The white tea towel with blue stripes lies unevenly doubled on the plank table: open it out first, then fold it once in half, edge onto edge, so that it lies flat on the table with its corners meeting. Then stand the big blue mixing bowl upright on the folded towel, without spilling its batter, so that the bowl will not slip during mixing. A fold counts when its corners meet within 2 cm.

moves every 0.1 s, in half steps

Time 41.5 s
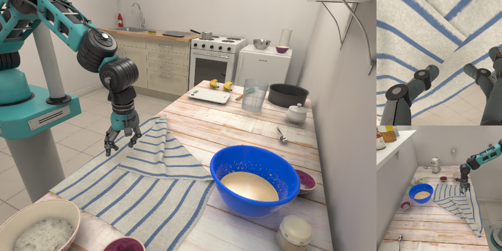C528 R457594391498600509409502459027t500492622i519561623m500534623r481561623

hold
hold
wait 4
R503522496500498500500
R505546493500496500500
R505558491499496498500
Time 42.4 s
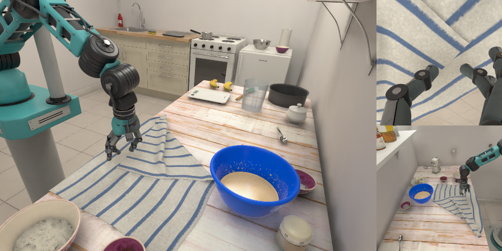C528 R457599390497600509410502457025t500492622i519561623m500531623r481561623

R504556494499496498500
R503546496
R502532499
R500516500
hold
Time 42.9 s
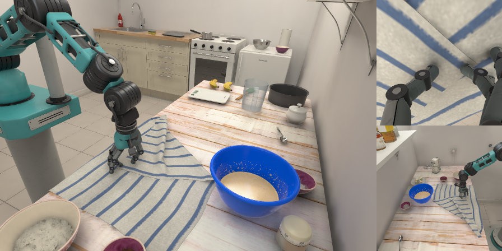C528 R458609389498600508410502456025t500492622i519562623m500531623r481561623

hold
Rm500489501
Rm500485499
Rm500482496
Rm500482495
Rm500483494
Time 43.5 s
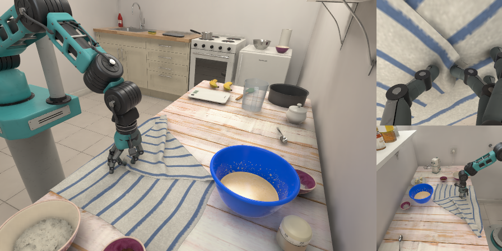C528 R458609389497600508410501456009t500492622i519562623m500516620r481561623

Rm500485495
Rm500487495
Rm500488495
Rm500487495
hold
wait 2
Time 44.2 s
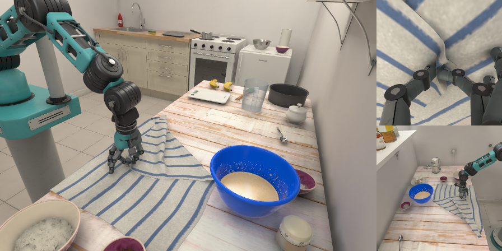C528 R458609389498600508410502456000t500490622i519563622m500504617r481561623

R506484508502496499500
R514460515501492497500
R525440528499486494500
R533432537500480491500
R541428543499474489500
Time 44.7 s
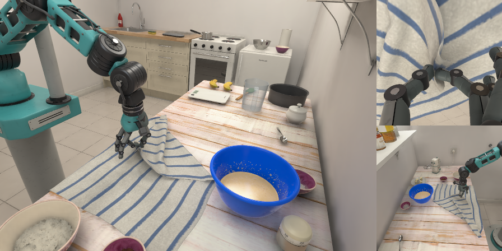C528 R465595396502600508417506444000t500488623i519562623m500501617r481561623

R541430543500470487500m500492495
R541440540504470480500
R541452534507472477500
R540458527508474476500
R539462526508476476500
